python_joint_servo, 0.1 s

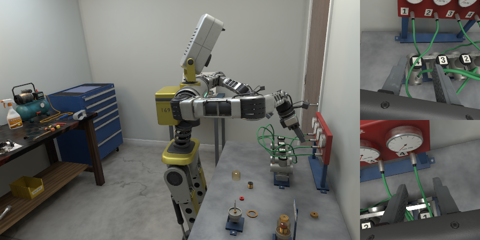R joints 97 23 -100 94 66 -76 -99, 551 -67 245, 51 -4 -86, -8 -100 0, 40. L joints 73 79 -83 138 41 -49 54, 437 217 256, 72 -28 -63, -36 -93 0, 40. Torso joints 477. Base. Camera 306 -1204 725, -25 91 -32, 97 24 -7
right.servo_j([1.694, 0.405, -1.746, 1.647, 1.144, -1.320, -1.735])
right.gripper.move(0.040)
left.servo_j([1.272, 1.383, -1.444, 2.416, 0.722, -0.863, 0.949])
left.gripper.move(0.040)
torso.move(0.477)
base.move(0.000, 0.000, 0.000)

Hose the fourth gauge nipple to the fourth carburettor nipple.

right.servo_j([1.745, 0.448, -1.715, 1.758, 1.185, -1.389, -1.696])
left.servo_j([1.391, 1.352, -1.387, 2.417, 1.040, -1.064, 0.821])
